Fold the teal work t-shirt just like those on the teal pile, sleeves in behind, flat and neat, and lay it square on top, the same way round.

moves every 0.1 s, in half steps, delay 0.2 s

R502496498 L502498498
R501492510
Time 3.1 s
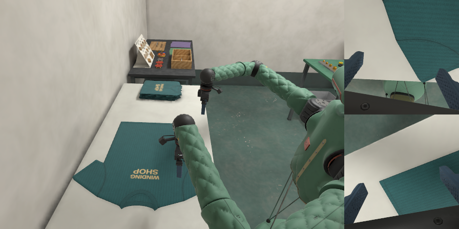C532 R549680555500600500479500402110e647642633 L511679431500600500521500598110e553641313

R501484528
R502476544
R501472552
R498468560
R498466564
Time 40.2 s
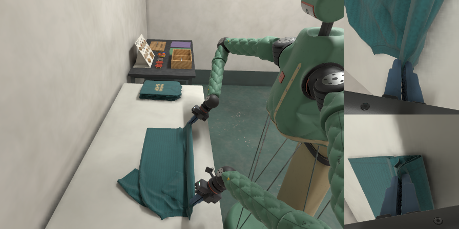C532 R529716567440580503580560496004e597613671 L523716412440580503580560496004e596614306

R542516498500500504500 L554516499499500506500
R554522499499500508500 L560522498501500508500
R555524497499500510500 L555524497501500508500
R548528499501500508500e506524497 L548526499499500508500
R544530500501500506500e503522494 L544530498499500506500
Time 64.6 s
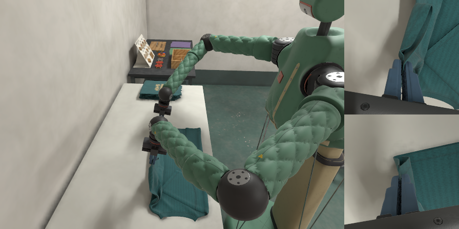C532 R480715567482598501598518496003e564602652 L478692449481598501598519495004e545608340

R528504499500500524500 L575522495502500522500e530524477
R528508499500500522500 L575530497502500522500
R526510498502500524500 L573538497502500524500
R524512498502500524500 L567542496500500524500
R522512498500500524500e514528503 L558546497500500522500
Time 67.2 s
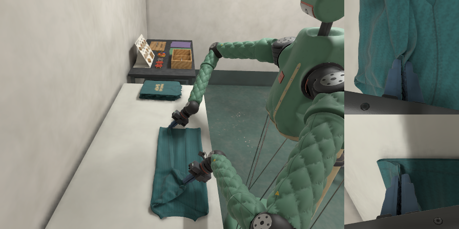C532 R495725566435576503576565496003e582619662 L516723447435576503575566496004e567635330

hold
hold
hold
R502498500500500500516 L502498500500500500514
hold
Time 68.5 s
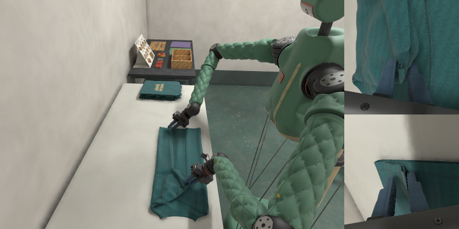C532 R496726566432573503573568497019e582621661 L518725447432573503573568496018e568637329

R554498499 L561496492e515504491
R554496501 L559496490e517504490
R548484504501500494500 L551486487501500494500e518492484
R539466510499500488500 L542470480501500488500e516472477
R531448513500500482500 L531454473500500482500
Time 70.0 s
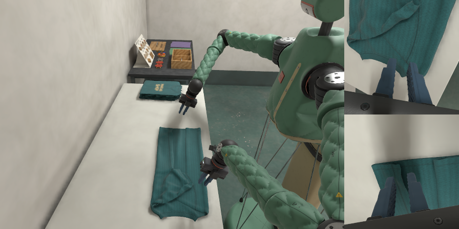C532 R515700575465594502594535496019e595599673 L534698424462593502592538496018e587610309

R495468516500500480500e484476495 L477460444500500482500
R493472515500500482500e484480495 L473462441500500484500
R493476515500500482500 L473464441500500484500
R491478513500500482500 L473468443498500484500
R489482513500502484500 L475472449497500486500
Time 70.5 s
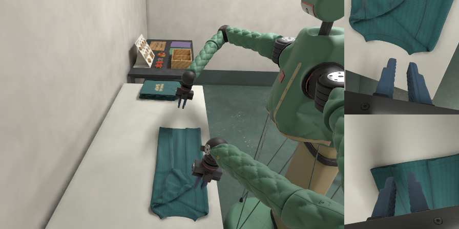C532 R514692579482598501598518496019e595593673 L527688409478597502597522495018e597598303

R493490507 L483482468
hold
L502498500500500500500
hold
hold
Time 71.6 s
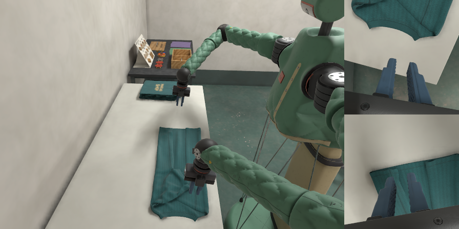C532 R511689581491600501599509495019e593591672 L522684400486599501599514495018e602595301

hold
R494498497500490498526 L507498533500490498527
R484498497500480498500 L512498567500480498500
R478498496500476498500 L512498587502476498500e412516538
R476500496502474498500 L513498592502474498500e408516544
R478500494502472500500 L515498596502472498500e405524549
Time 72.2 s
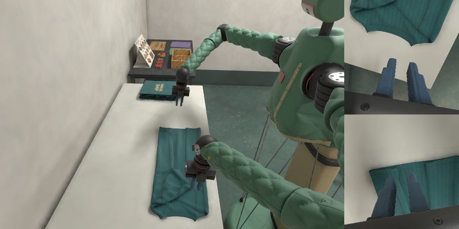C532 R510689581492600500600508502026e591591671 L524684407487599500599513502018e595597303

R481500492500472500500 L519502596502472498500e402526557
R479498492500470498500 L519500600502472498500
R479500492502468498500 L517502602502470498500
R479502492502468498500e466496481 L516504606502468496500
R479504492500468498500e462496476 L514506606502468496500
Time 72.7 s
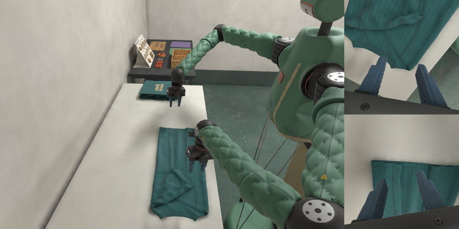C532 R504690579493600499597507524045e586590668 L527684430488599499596511525045e572602316

R479504490500466498500 L516506610504466496500
R479504490502466500500 L516508608504466496500
R481502486502466500500 L516506608502466498500e418538601
R483504488502466498500 L516508606502466498500
R485506489502466498500 L516510610502464496500
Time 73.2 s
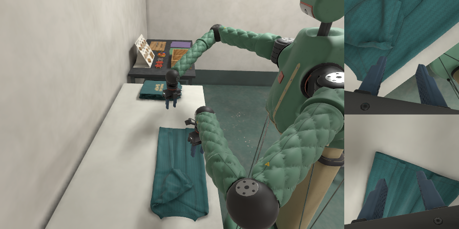C532 R497692577496600499583504556045e579589665 L531686462493600498583507555045e548614339

R485508487502466498500 L516514608504464496500
R485508487500466498500 L512512606504464498500e452546604
R487510485500464498500 L514514606504464498500e458546607
R491510485502464500500 L512512604502466498500e464544605
R493510485502464500500 L512516604502466496500e472548604
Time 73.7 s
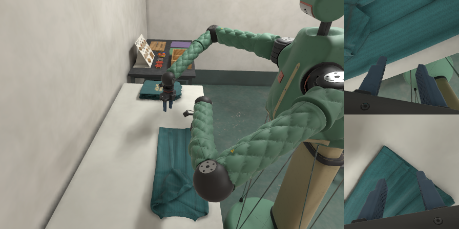C532 R492694575498600499562502579045e573590661 L535690491496600498561504579045e531625367

R495510485502466498500 L513516602504466496500e478544602
R498512484502468498500 L513518600504466498500
R497514486502472498500 L509518593502470500500
R497518486500476500500 L508520591502476500500
R500524484500480500500 L510530589502482500500
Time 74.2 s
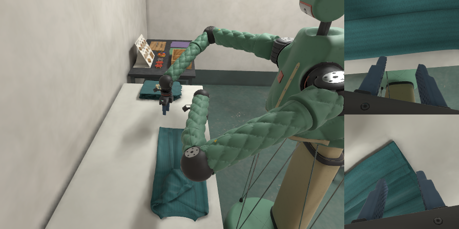C532 R489698571500600500533500594045e568591657 L538695519499600499533501594045e524637394

R501532484500484500500e472516475 L508538585502486500500
R499540486500486500500 L507546579502486500500e506534581
R499544486500488500500 L503550577502488500500e509532579
R501548486500488500500 L503554573502488500500e513534578
R501546488500488502500 L504552567500488502500
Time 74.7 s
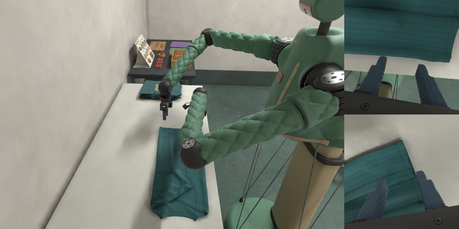C532 R488706568500600500516500599045e563594653 L539704542500600500516500599045e525647418

R499544488500490502500 L504550565500488502500
R501538490500490500500 L505544557502490500500
R501522492 L503526532
R502506496
hold
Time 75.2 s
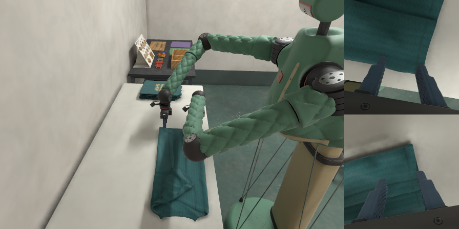C532 R488718565500600500507500600045e559600648 L540717559500600499506501600045e529656436

L502496496
hold
L502498500
hold
R502496496
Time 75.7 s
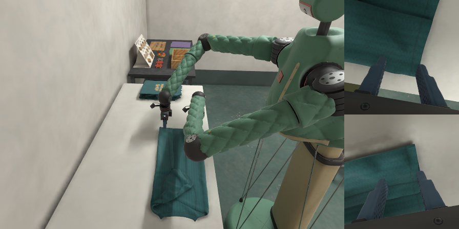C532 R488720565500600500505500600045e559601648 L540720562500600500505500600045e529656437

hold
hold
hold
R502506498 L500508498
R500518496 L496520498
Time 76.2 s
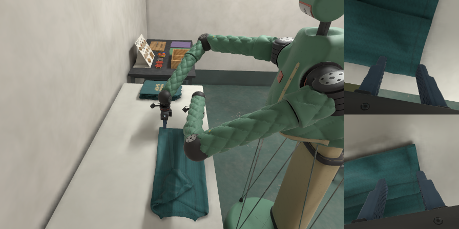C532 R488720565500600500505500600045e559601648 L540720562500600500505500600045e529656437

R500526496 L494528497
R501528494 L494528497
R503526494 L496528498e505506509
R503522494 L496524498
R502516496 L500518498
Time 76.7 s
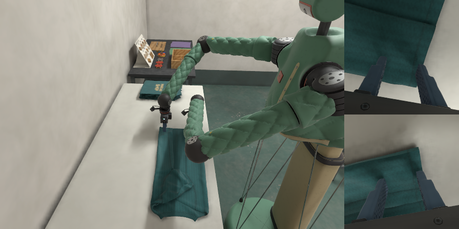C532 R488727564500600500505500600045e558604646 L539726562500600500505500600045e531659437

R502512498 L502514498
R502504498 L502506498
hold
hold
hold
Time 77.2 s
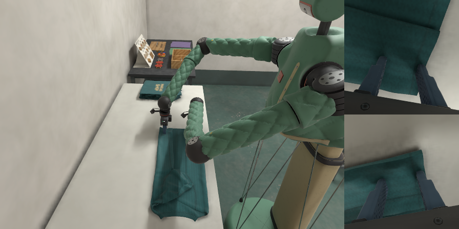C532 R488730564500600500505500600045e557606645 L538730562500600500505500600045e532660437

hold
R502500498500500500497 L500500498500500500497
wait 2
R502500498500500500497 L502500498500500502497
hold
R502500498500500500497 L502500496498500500497
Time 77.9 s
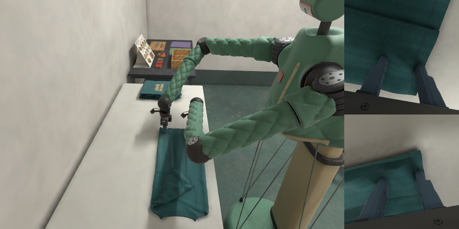C532 R488730564500600500505500600039e557606645 L538730562500600501505499600040e532660437

hold
R504500498500500500497 L502500498500500500497
hold
R502500498500500500497 L502500496500500500497
hold
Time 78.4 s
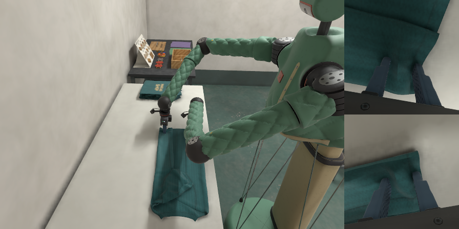C532 R488730564500600500505500600034e557606645 L538730562500600500505500600034e532660437

R502500498500500500497 L502500498500500500497
hold
R504500498500500500497 L502500498500500500497
hold
R502500498500500500497 L502500498500500500497
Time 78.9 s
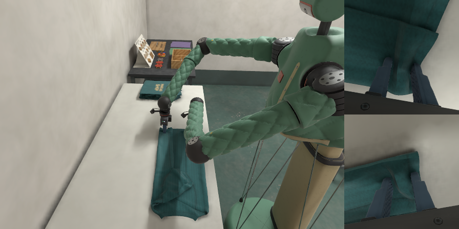C532 R488730564500600500505500600029e557606645 L538730562500600500505500600029e532660437

hold
R502500498500500500497 L502502498500500500497
hold
R502500498500500500497 L502500496500500500497
hold
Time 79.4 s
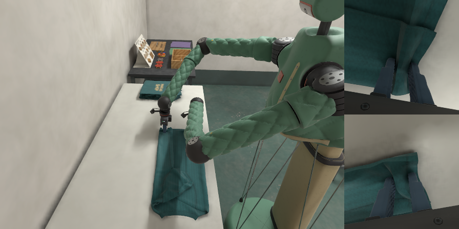C532 R488730564500600500505500600022e557606645 L538730562500600500505500600022e532660437

R502500498500500500497 L500500498500500500497
hold
R504500498500500500497 L502502498500500500497
hold
R502502498500500500497 L502500496498500500497
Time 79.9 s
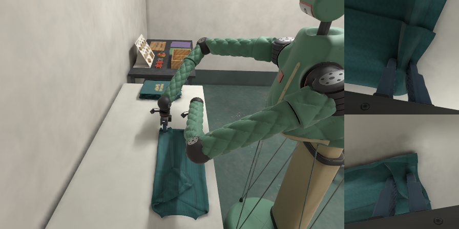C532 R488730564500600500505500600015e557607645 L538730562500600501505499600016e532660437

hold
R502500500500500500497
hold
R502500498502500500497
Re489500489
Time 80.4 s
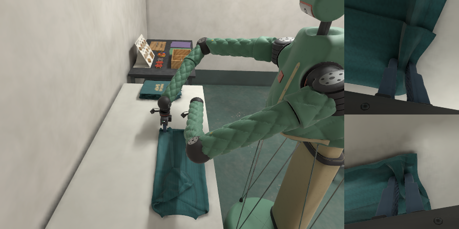C532 R488730564500600500505500600011e557607645 L538730562500600500505500600014e532660437

R502502498500500500497
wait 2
L502502498
hold
R504500498500500500507
hold
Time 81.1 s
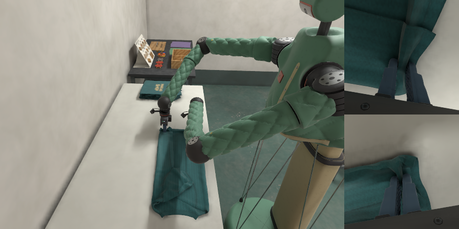C532 R488730564500600500505500600005e556606645 L538730562500600500505500600014e532660437

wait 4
R502500498500500500540
R502498498500500500540
R502498498500500500524
R502498500
hold
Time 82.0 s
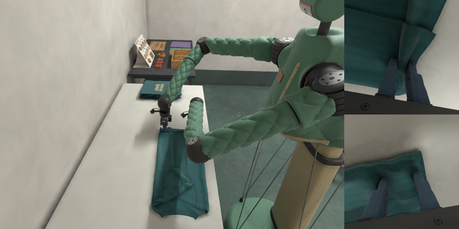C532 R488730564500600500505500600046e556606645 L538730562500600500505500600014e532660437

R502496498 L502502498500500502497
hold
hold
hold
hold
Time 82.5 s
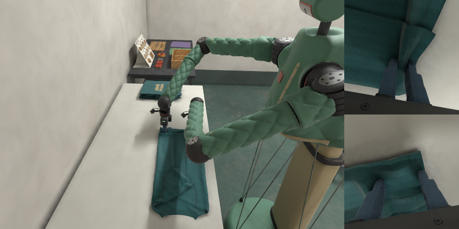C532 R488730564500600500505500600050e556606645 L538730562500600500505500600014e532660437

hold
hold
R502498496
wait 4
R502486500498500502500
R500476502492500501500
R495480512488500501500
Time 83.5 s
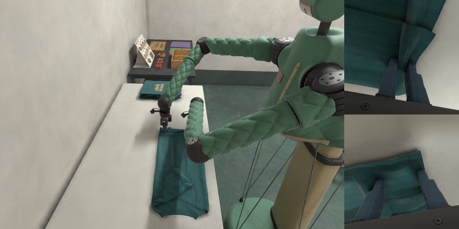C532 R488730563500600500505500600049e556606645 L538730562500600500505500600014e532660437

R492492519484500500500
R495504516488500501500
R497514508492500501500
R500516500
R500514498
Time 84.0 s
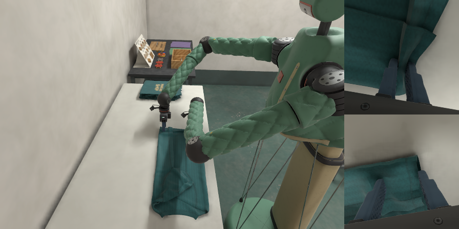C532 R486728567499599489505511599050e562606650 L538730562499600500505500600014e532660437

hold
L502502496
hold
hold
hold
hold
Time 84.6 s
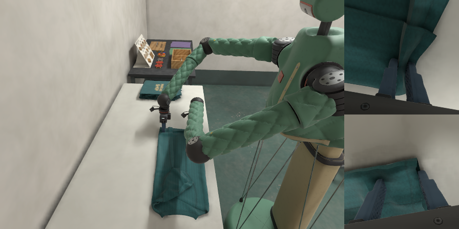C532 R486730567499599488505512599049e562608650 L538730562499600500505500600014e532660437

R504504498500500500497
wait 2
R504504498498500500497
hold
R504504496500500498497
hold
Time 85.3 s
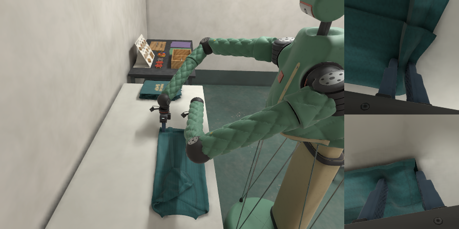C532 R486730567499599488505512599043e562608650 L538730562499600500505500600014e532660437

R504504496500500500497
hold
R504504498498500500497
hold
R504504498500500500497
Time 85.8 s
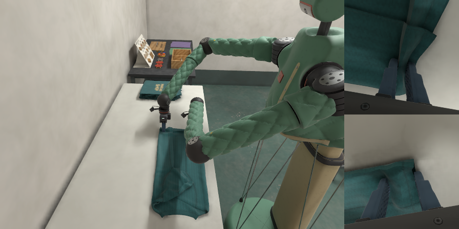C532 R486730567499599488505512599035e562608650 L538730562499600500505500600014e532660437

hold
R504504496500500500497
hold
R504502496500500500497
hold
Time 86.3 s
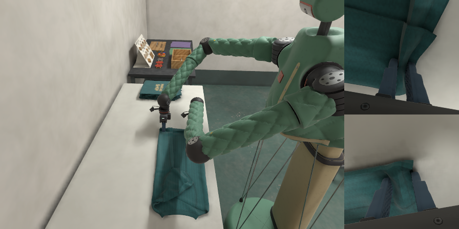C532 R486730567499599488505512599030e562608650 L538730562499600500505500600014e532660437

R502502498500500500497
hold
R504502498500500498497
hold
R504502498500500500497
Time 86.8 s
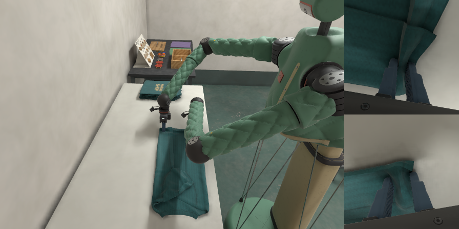C532 R486730567499599488505512599026e562608650 L538730562499600500505500600014e532660437

hold
R504502498500500500497
hold
R502502498502500500497
hold
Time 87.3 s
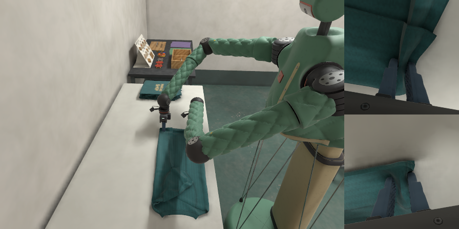C532 R486730567499599487505513599020e562608650 L538730562499600500505500600014e532660437

R504502498500500500497
hold
R504502500502500500497
hold
R504502498502500500497
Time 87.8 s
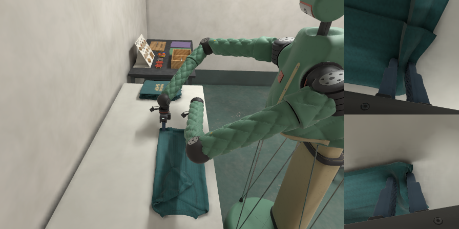C532 R486730567499599487505513599015e562608650 L538730562499600500505500600014e532660437

R504502498500500500500
hold
R502504500498500500500
hold
R504502500498500500500
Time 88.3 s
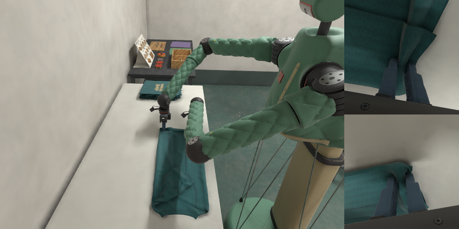C532 R486730567499599487505513599014e562608650 L538730562499600500505500600014e532660437

R504502498498500500500
R504502498498500500500
R504502498498500500497
R502502498498500500500
R502502498498500500500
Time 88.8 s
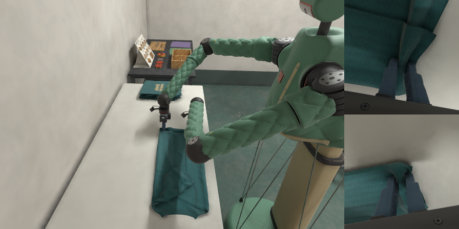C532 R486730567499599485505515599014e563609651 L538730562499600500505500600014e532660437

R504504500498500500500e495506493
R504504500498500500500
R504504498498500500500
R504504498498500500500
R502504500496500502500
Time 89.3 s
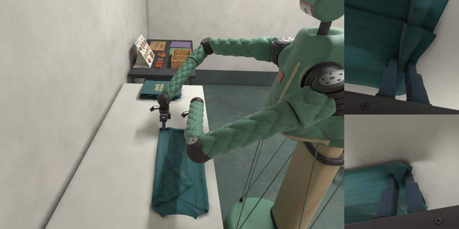C532 R486730567499598482505518598013e564608651 L538730562499600500505500600014e532660437

R502504500496500502497
hold
R504504498498500500500
hold
R504504498498500500500
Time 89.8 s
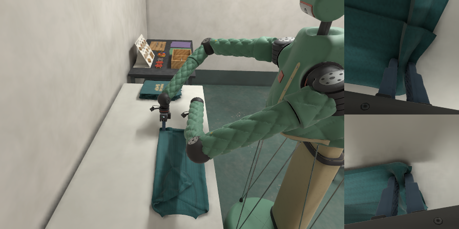C532 R486730567499598479504521598012e565609652 L538730562499600500505500600014e532660437

R504504498496500500500
hold
R502504498498500500500
hold
hold
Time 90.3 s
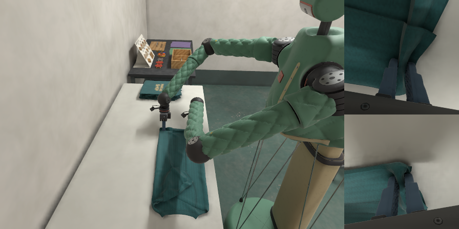C532 R486730567499597477504523597012e566610653 L538730562499600500505500600014e532660437

hold
R503484492500500500495 L501482492498500500494
R503464488502500500500 L501460486496500500500
R502448482 L502448482494500499495e484474500
R504442478504500500500 L504444480494500499500e482470498
R504440476504500500497 L502442478494500499500
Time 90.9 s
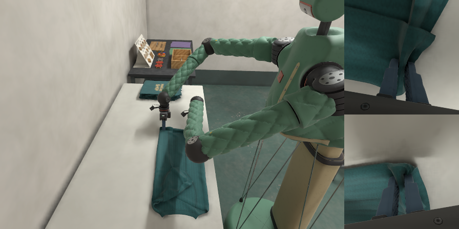C532 R486727566499597476505524597008e566609653 L538727561500600499505501600012e531658436

R502442474504500500500e485478491 L502442474494500501500
R501442470504500500497e479476486 L501442472494500501500
R499438466e477476484 L501440470492500499497
R502438462504500498500 L501440464492500499500
R502436458 L500438460492500501497
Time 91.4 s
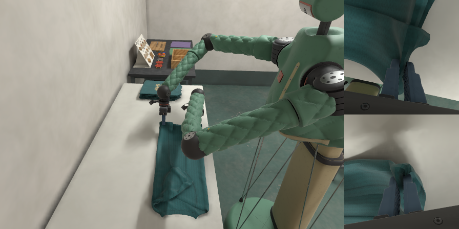C532 R486712560499598480504520598008e564601653 L538712555499600493505507600009e526651433

R500438456504500500500 L500440456494500499497
R501438452506500501500 L500440454496500500497
R501438448506500499500e463476466 L501440450500500500500e488470457
R499438442508500499500e459472462 L501440446504500500500
R500442440508500501500e456474456 L499442442506500499500
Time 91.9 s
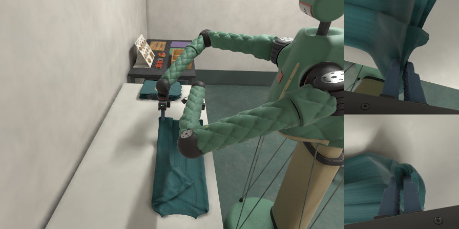C532 R485697549499599483504517598008e560594649 L537697545499599488505512599008e522643427

R500442434510500501500 L500446438506500499500
R500444432510500499500 L500448436506500499500
R501446428508500499500 L500448432506500501500
R501452424508500499500e448480433 L499452428506500501500e510474417
R500458420510500499500e445476425 L499458422508500499500
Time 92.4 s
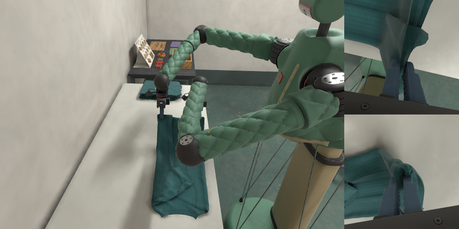C532 R485683535499600490505510599008e549585639 L537684531500600492505508600008e521637409

R500464418510500501500 L500464420508500499500
R500470414510500501500 L500472418506498499500
R498472411510500499500 L498474417508498499500
R498480409512500499500e445490398 L500482414512500499500e547488390
R498490409512500499500e448492393 L500490412512500499500e555488385
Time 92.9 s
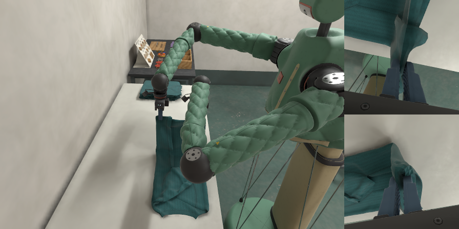C532 R484671512500600500505500600007e536578621 L535672509500600500505500600008e525632385

R501496408514500501500e452498389 L500496412512500499500
R500504410514500501500e458510392 L500506414512500499500
R500510412512500501500e461514384 L498512415512500499500
R498516413512500499500 L498518417512500499497
R500524418512500499500 L500524420512500499500
